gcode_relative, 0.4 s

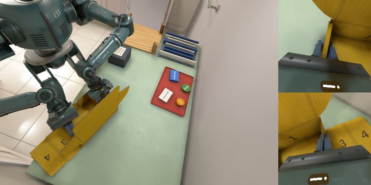R 555 -205 901, 77 -9 -63, -11 -99 1, 2. L 528 15 884, 52 16 -84, 11 -99 -12, 22. Base. Camera 804 -179 1554, -28 44 -85, 72 68 12

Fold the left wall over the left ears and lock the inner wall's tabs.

T1 G91 G1 X-0.8 Y-0.7 Z0.9 A0.1 B0.4 C0.4 S12.9
T2 G91 G1 X-0.7 Y-2.7 Z7.7 A-3.3 B-0.5 C-0.2 S0.0
